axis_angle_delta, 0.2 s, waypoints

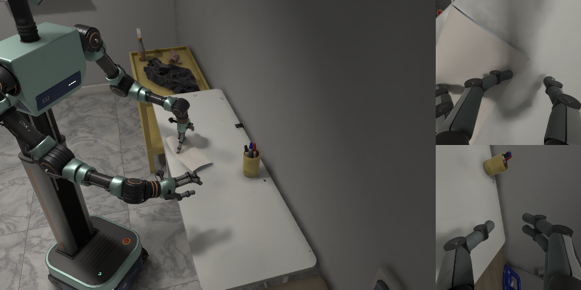R 710 -13 1070, 57 75 -34, 33 17 93, 47, tips 0 -33 145, 12 31 146, -12 32 146. L 392 463 861, -6 24 -97, 1 97 24, 106, tips 0 71 146, 12 -1 142, -12 -104 128. Camera 1213 -850 2046, -34 70 -62, 90 44 0

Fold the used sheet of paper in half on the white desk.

right position: -0.1 0.1 0.0; gripper: 4.7; thumb: 0.0 -0.1 0.0; index: 0.0 0.0 0.0; middle: 0.0 0.0 0.0
left position: -0.2 0.2 1.5; rotation: -0.97 -0.25 0.00 2.0; gripper: 10.7; thumb: 0.0 0.1 0.0; index: 0.0 0.0 0.0; middle: 0.0 0.1 0.1
